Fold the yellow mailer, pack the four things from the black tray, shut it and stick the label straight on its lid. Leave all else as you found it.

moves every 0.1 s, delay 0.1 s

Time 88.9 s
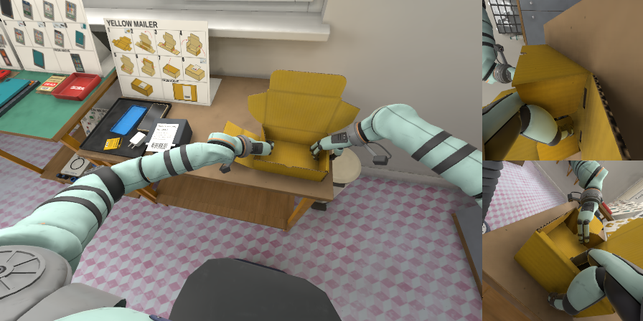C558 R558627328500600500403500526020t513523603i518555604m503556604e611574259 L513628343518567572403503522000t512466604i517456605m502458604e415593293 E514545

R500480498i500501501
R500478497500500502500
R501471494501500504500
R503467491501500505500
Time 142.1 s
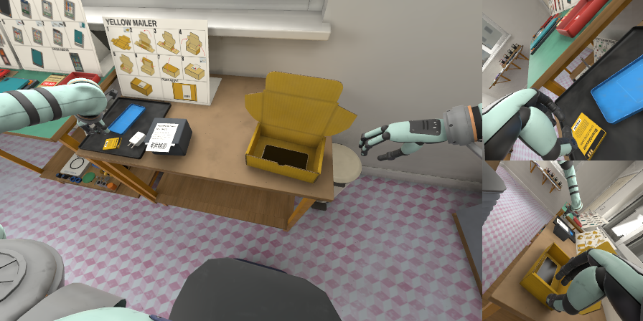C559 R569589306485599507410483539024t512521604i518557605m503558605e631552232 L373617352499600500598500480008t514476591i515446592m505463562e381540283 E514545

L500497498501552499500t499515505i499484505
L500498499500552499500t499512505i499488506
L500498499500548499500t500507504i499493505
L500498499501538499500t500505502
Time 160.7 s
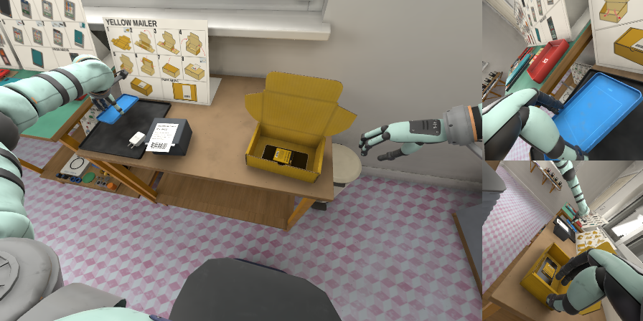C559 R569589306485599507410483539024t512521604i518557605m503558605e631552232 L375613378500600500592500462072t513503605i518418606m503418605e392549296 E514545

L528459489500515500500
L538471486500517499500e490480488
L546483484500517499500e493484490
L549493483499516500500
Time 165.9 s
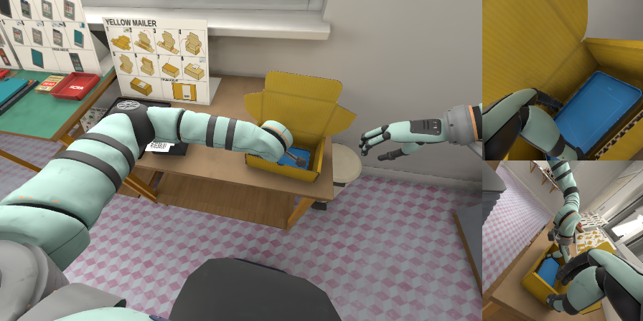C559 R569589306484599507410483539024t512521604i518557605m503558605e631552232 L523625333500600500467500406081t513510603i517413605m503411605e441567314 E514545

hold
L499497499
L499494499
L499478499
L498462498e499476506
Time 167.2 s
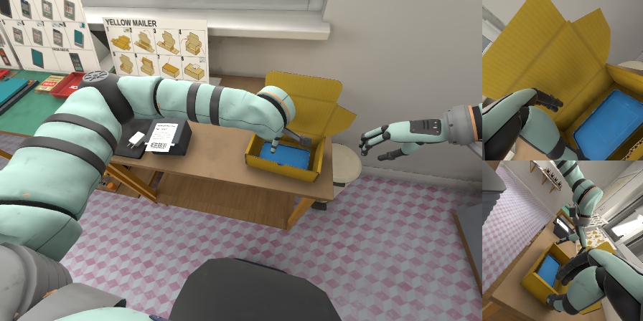C559 R569589306484599507410483539024t512521604i518557605m503558605e631552232 L520603332500600500467500406081t513510603i518412605m503411605e437552316 E514545

hold
hold
hold
hold
L476495503500494500500t500492502i500503501m500503500
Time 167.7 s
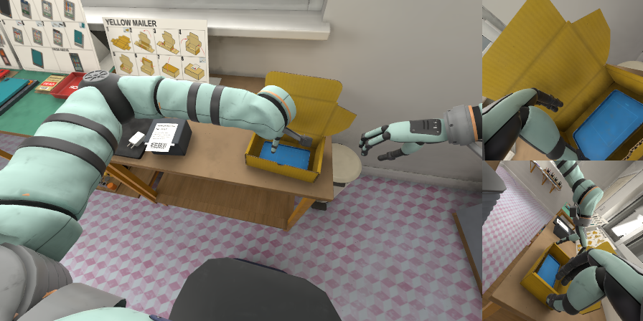C559 R569589306484599507410483539024t512521604i518557605m503558605e631552232 L520602332500600500467500406081t513510603i518412605m503411605e438552316 E514545

L454492506500489500500t500487502i500508501m500508500
L447491506500487500500t500484501i500511500m500512500
L446490507500487500500m500512500
L447490507500487501500t499498499i500505498m500511500
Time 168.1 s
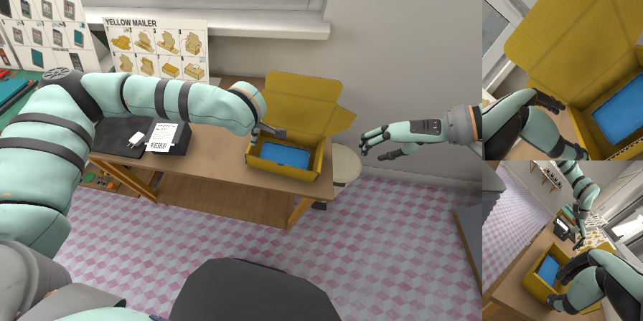C559 R569589306484599507410483539024t512521604i518557605m503558605e631552232 L502600335500600500482501402063t513497605i518423607m503420605e425549314 E514545

L447491507499486501500t499498500i500500499m500505500
L447492507499486501500t500498500m500501500
L447493508500485501500t500492500i500503500m500499500
L447495509500483501500t500499500i500503500m500502500
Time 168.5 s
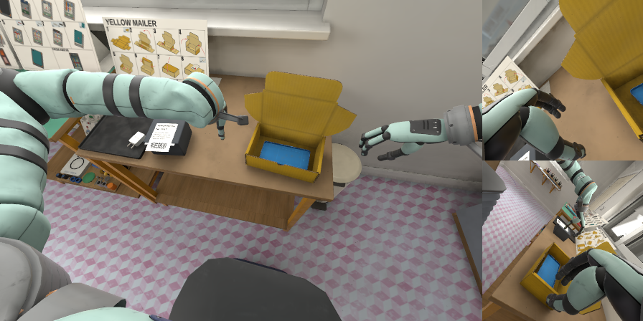C559 R569589306484599507410483539024t512521604i518557605m503558605e631552232 L479596338500600500503500400055t513493605i518424605m503427605e407543308 E514545

L447497510500482500500t500497500i500503500
L448498511500481500500t500502500i500502500
L449499510500481501500
L449499510500481501500
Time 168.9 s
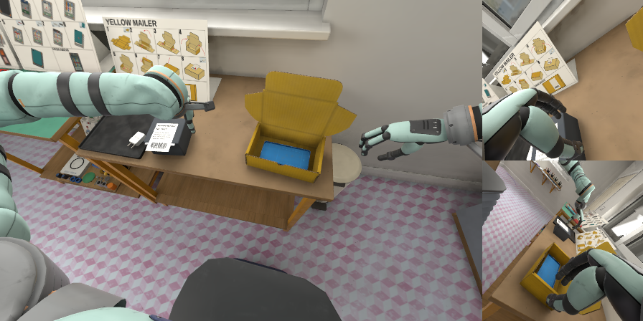C559 R569589306484599507410483539024t512521604i518557605m503558605e631552232 L456596343501600500530500405050t513491605i518428605m503429605e394538298 E514545

L449500510500481501500
L449499511500481501500
L449499510500482501500
L449499510501482500500
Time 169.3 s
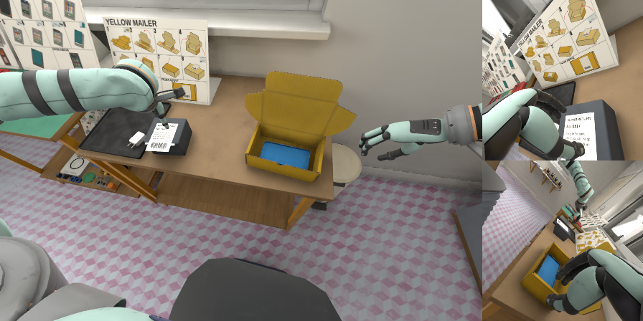C559 R569589306484599507410483539024t512521604i518557605m503558605e631552232 L434596348500600500556500417051t513492605i518429605m503429605e386535289 E514545

L449500510501481500500
L450500510500481501500
L451502510500482501500
L452510508500483501500e499500498
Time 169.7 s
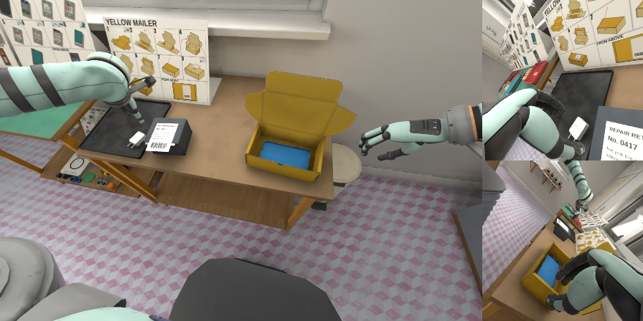C559 R569589306485599507410483539024t512521604i518557605m503558605e631552232 L411597353500600500578500437051t513492605i518429605m503429605e382533283 E514545

L457517506500486501500
L474511503501492501500
hold
L500498499
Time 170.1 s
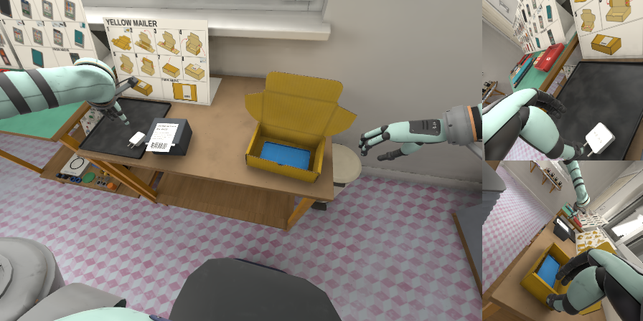C559 R570589306485599507410483539024t512521604i518557605m503558605e631552232 L396603355500600500587500451051t513492605i518429605m503429605e381533282 E514545

hold
L501502499500500500500
L502522500
L502542501
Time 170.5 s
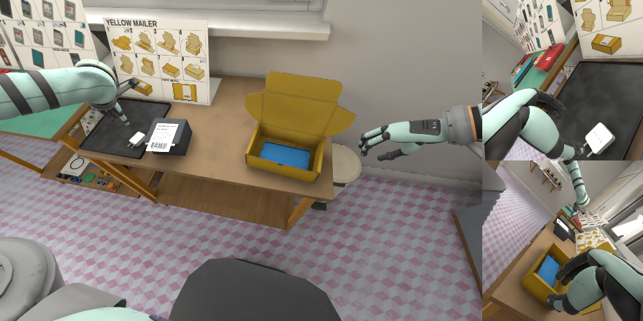C559 R569589306485599507410483539024t512521604i518557605m503558605e631552232 L396604355500600500587500451051t513492605i518429605m503429605e381534282 E514545

L501547500
L500541499
L500529498
L500517498
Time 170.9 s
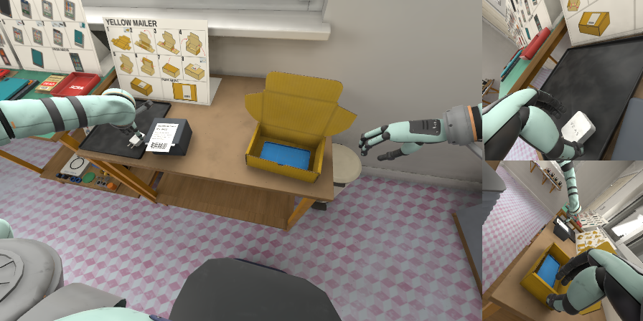C559 R569589306485599507410483539024t512521604i518557605m503558605e631552232 L397624355500600499587500451051t513492605i518429605m503429605e383542287 E514545

L500507499
hold
L501499499
hold
L500498499t500498500i500503500m500503500
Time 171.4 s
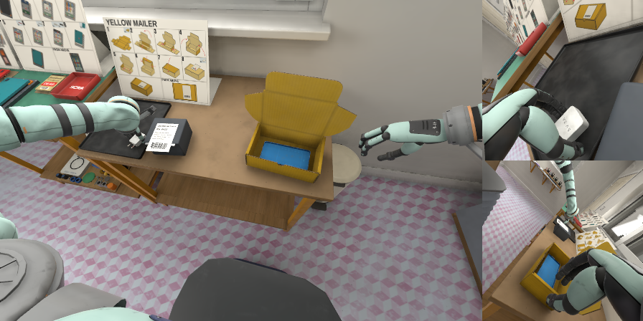C559 R569589306485599507410483539024t512521604i518557605m503558605e631552232 L397628355500600500587500451051t513492605i518429605m503429605e384545288 E514545

Lt500495500i500505500m500505500
Li500505500m500505500
Lt500496500i500505500m500505500
Lt500496500i500505500m500505500
Lt500496500i500505500m500505500
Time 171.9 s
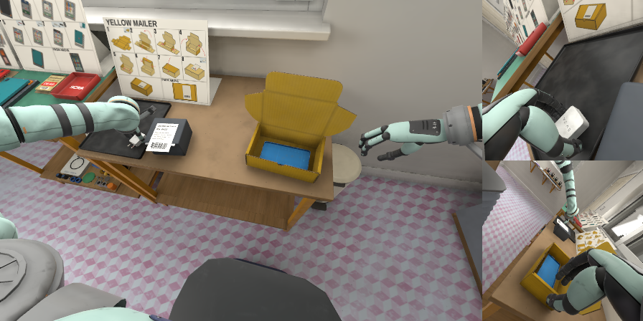C559 R569589306485599507410483539024t512521604i518557605m503558605e631552232 L397628355500600500587500451041t513488605i518434605m503434605e384545288 E514545

Lt500496500i500505500m500505500
Lt500496500i500505500m500505500
Lt500499500i500501500m500501500
Lt500492499i500504499m500502499
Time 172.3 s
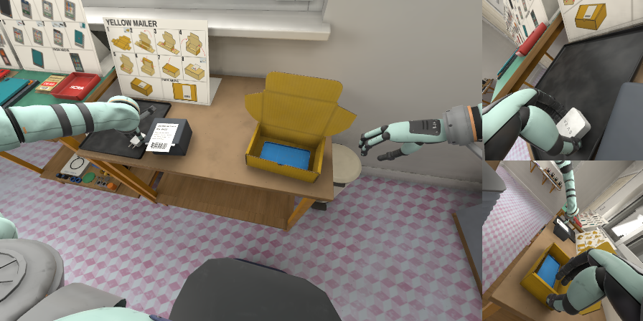C559 R569589306485599507410483539024t512521604i518557605m503558605e631552232 L397628355500600500587500451033t513485605i518439605m503439606e384545288 E514545

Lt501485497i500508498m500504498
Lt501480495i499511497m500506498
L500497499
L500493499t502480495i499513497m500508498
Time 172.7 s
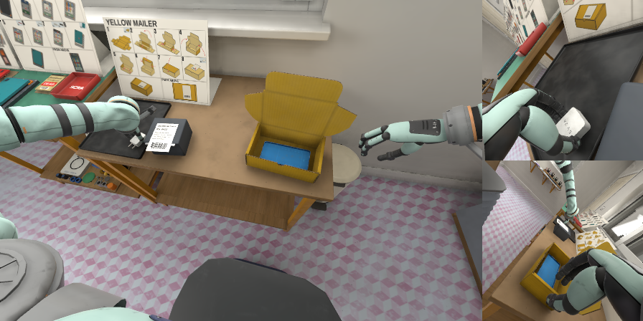C559 R569589306485599507410483539024t512521604i518557605m503558605e631552232 L397628355500600500587500451031t513483604i518440605m503439605e384545288 E514545

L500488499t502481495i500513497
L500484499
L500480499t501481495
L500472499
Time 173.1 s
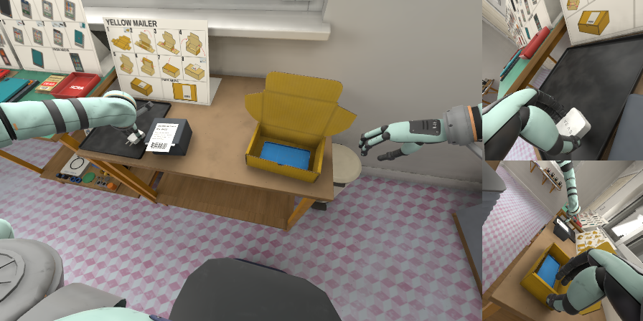C559 R569589306485599507410483539024t512521604i518557605m503558605e631552232 L397622355500600500587500451031t513483604i518440605m503440605e383543287 E514545

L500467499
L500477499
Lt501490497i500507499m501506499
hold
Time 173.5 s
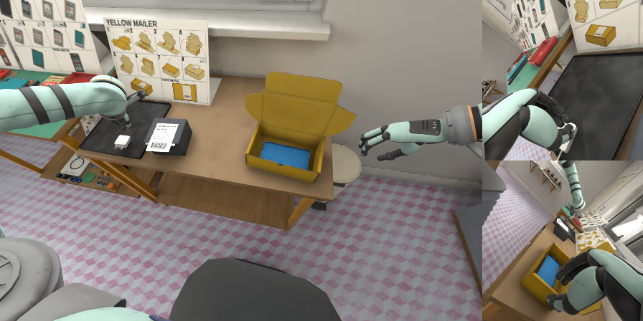C559 R569589306485599507410483539024t512521604i518557605m503558605e631552232 L397612355500600500587500451003t514465600i517452602m503447603e382538284 E514545

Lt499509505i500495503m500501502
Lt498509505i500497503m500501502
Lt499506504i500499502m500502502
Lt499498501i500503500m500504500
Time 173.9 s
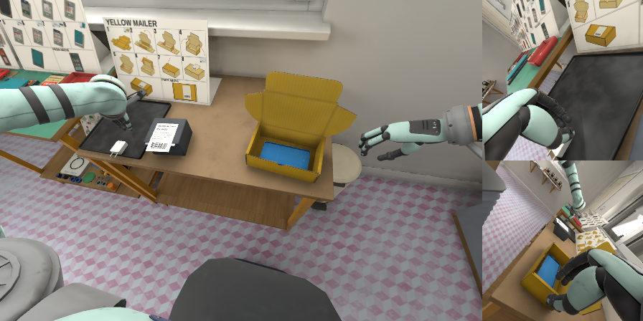C559 R569589306485599507410483539024t512521604i518557605m503558605e631552232 L397613355500600500587500451009t513471604i517450605m504450605e382538284 E514545

Lt500495500i500505500m500505500
Lt500495500i500505500m500505500
L498499498500499500500t500504500i500496500m500495500
L490502493500494500500t500511500i500489500m500488500
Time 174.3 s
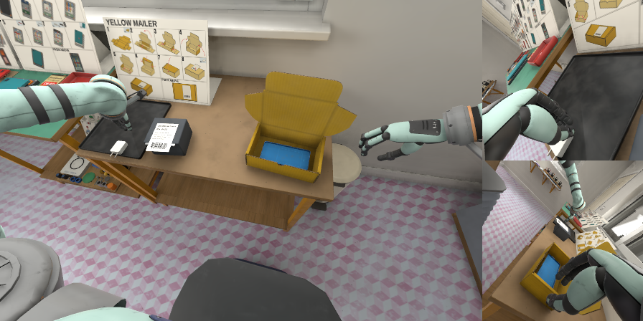C559 R569589306485599507410483539024t512521604i518557605m503558605e631552232 L397613355500600500587500451000t513467604i517455605m504455605e382538284 E514545

L482504488500488500500t500517500i500483500m500483500
L480505486500486500500t500519500i500481500m500482500
L479506486500487500500t500519500i500482500m500482500
L479506486500487500500
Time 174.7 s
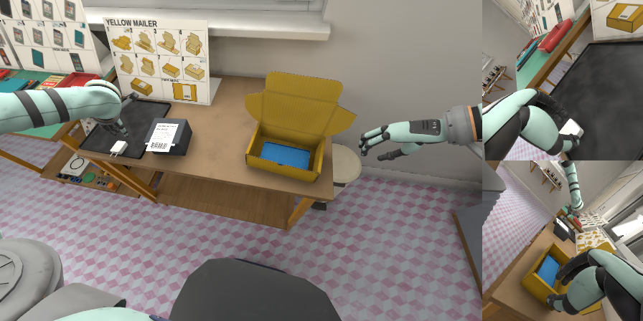C559 R569589306485599507410483539024t512521604i518557605m503558605e631552232 L389615351500600500594500467036t513485605i517436605m504436605e381538283 E514545

L482505487500487500500i500493500
L489502492
L497499497500498500500
hold
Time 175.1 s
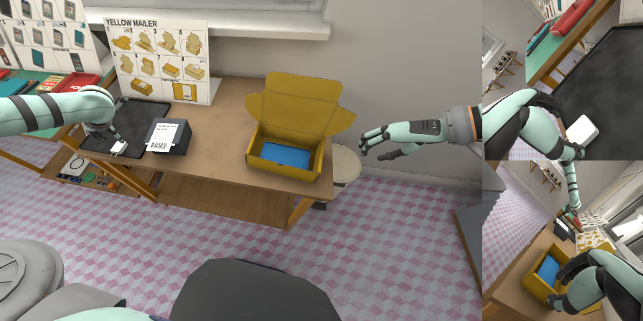C559 R570589306485599507410483539024t512521604i518557605m503558605e631552232 L383617347500600500598500480056t513495605i518427605m504426605e380538281 E514545

hold
hold
L499512498500501500500
L498524498
L498522498
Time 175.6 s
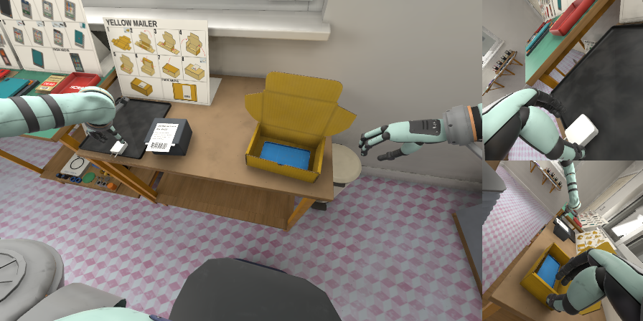C559 R569589306485599507410483539024t512521604i518557605m503558605e631552232 L383620346500600500598500480056t513495605i518426605m504426605e380539282 E514545

L500516498
L500507499
L500500499
hold
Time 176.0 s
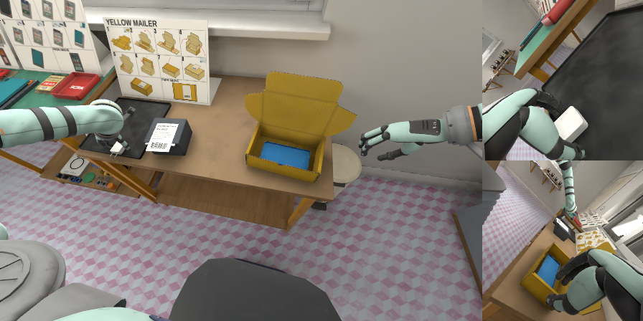C559 R569589306485599507410483539024t512521604i518557605m503558605e631552232 L382628346500600500598500480056t513495605i518426605m504426605e381543283 E514545

hold
Lt500497500i500502500m500503500
Lt500495500i500504500m500505500
Lt500495500i500504500m500505500
Lt500495500i500504500m500505500
Lt500496500i500505500m500505500
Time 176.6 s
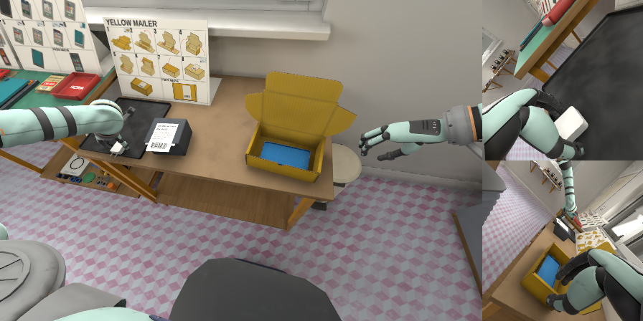C559 R569589306485599507410483539024t512521604i518557605m503558605e631552232 L382628346500600500598500480049t513491605i517430605m504430605e381543283 E514545

Lt500496500m500505500
L500499499t500496500i500505500m500505500
Lt500496500i500505500m500505500
Lt500496500i500505500m500505500
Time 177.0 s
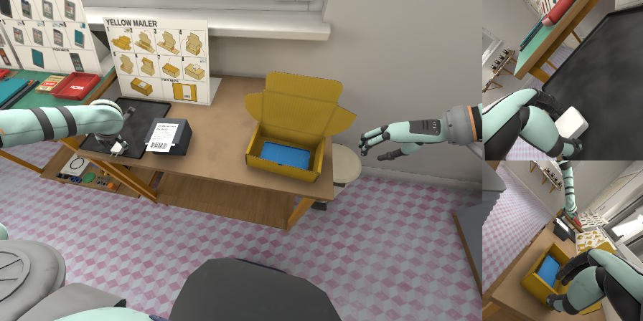C559 R569589306485599507410483539024t512521604i518557605m503558605e631552232 L382628346500600500598500480039t513487605i517435606m504436605e381543283 E514545

Lt500496500i500506500m500505500
Lt500500499i500501500m500501500
Lt500491499i500506499m500502499
Lt501481496i500511497m500505498
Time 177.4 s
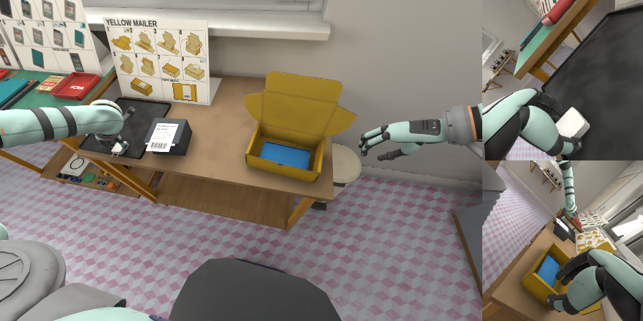C559 R569589306485599507410483539024t512521604i518557605m503558605e631552232 L382628346500600500598500480033t513485605i517439606m504440606e381543283 E514545

Lt502474493i500515495m500508497
L500497499t502476493
L500492499t502475493i499516496m500510498
L500487499m500510497
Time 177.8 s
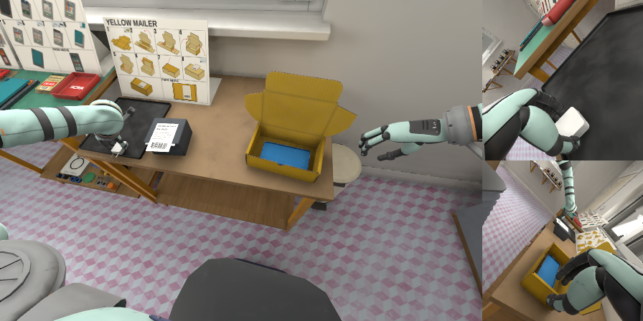C559 R569589306485599507410483539024t512521604i518557605m503558605e631552232 L382628346500600500598500480030t513483604i518440605m504440605e381543283 E514545

L500484499
L500480499
L501472499
L501467499
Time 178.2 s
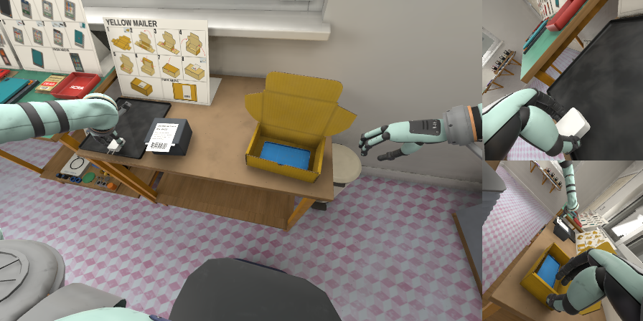C559 R569589306485599507410483539024t512521604i518557605m503558605e631552232 L382621346500600500598500480030t513483604i517440605m503440605e380539281 E514545

L500478499
L500492499
hold
hold
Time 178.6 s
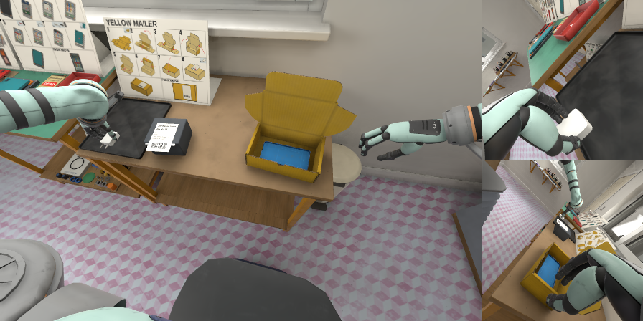C559 R569589306485599507410483539024t512521604i518557605m503558605e631552232 L382613346500600500598500480030t513483605i517440605m503441605e379535279 E514545

hold
L514489507500507500500
L528480515500513500500
L533479517500515500500
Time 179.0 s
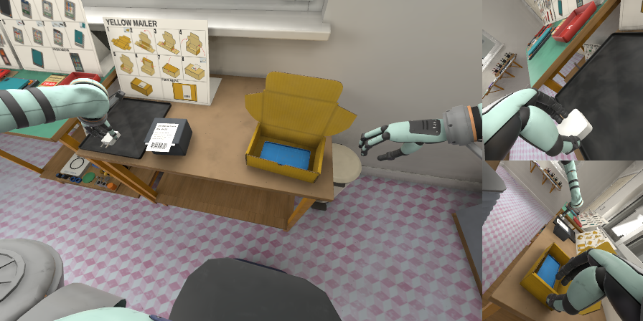C559 R570589306485599507410483539024t512521604i518557605m503558605e631552232 L385611348500600500597500476030t513483605i517440605m503441605e379535280 E514545

L530482515501514500500
L518489509501509500500
hold
L500498499
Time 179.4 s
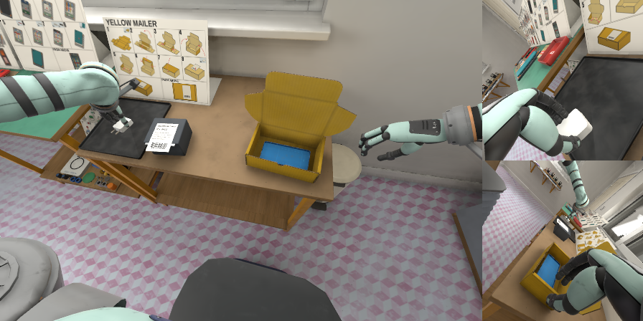C559 R569589306485599507410483539024t512521604i518557605m503558605e631552232 L396605354500600500591500458030t513483605i517440605m503441605e381535283 E514545

hold
L503497499500501500500
L520489499500506500500
L538482498500512500500
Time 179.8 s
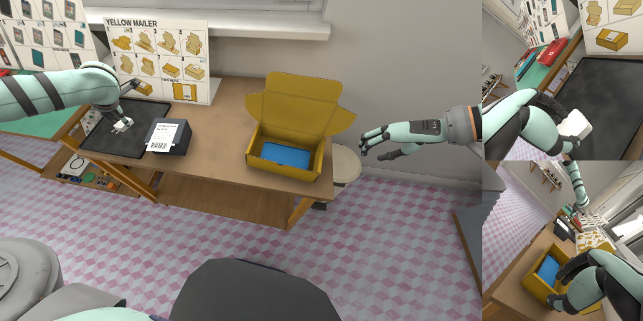C559 R570589306485599507410483539024t512521604i518557605m503558605e631552232 L397604354500600500590500457030t513483605i517440605m503441605e381535283 E514545

L545482497500516500500
L546486496500517500500e508498511
L544491494500517500500
L542495493500518500500
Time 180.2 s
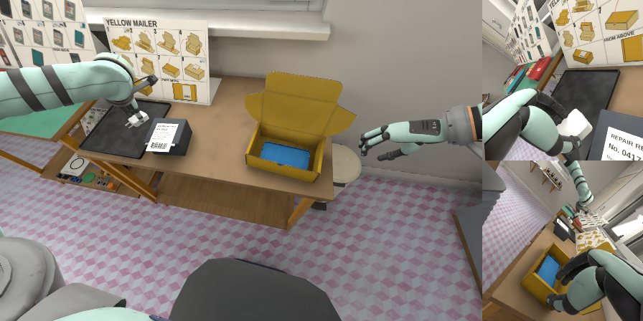C559 R569589306485599507410483539024t512521604i518557605m503558605e631553232 L415598354500600500578500438030t513483605i517440605m503441605e383534286 E514545

L542497493500518500500
L542496493500518499500
L542496493499518499500
L542497493500518500500
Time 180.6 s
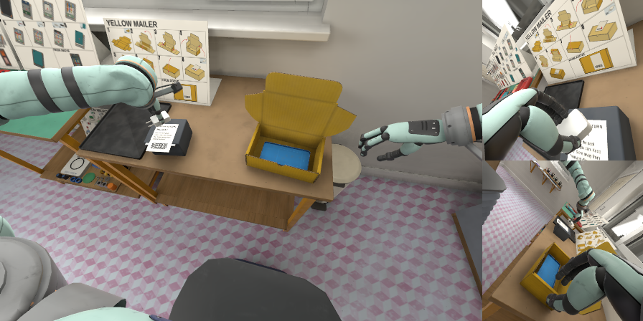C559 R569589307485599507410483539024t512521604i518557605m503558605e631553232 L434597351500600501558501419030t513483605i517440605m503441605e387536291 E514545

L543497493500518500500
L543497492500518499500
L542497492500518499500
L542497493500518499500
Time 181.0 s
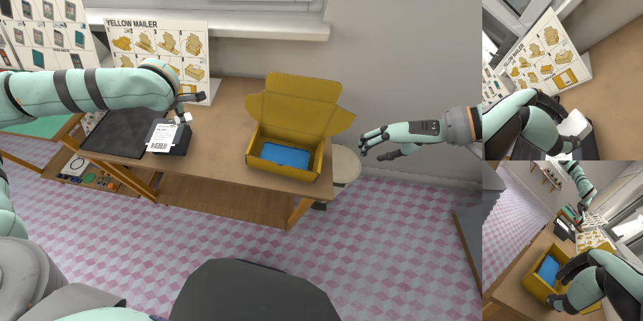C559 R569589307485599507410483539024t512521604i518557605m503558605e631553232 L453596348499600500534500406030t513483605i517440605m503441605e393540297 E514545

L542497492500518499500
L542498491500518500500
L545498490500517500500e527507518
L548499488500516499500e530507518
